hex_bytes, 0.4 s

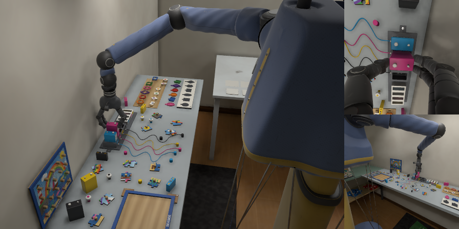R -305 934 1389, -2 100 0, -99 -2 14, 55, tips 0 -39 177, 15 38 178, -15 38 178. Base. Camera 1842, 1 53 85, 100 -1 0

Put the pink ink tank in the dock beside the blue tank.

7F97FC883800800800BDC800800800800800800800800800800800800
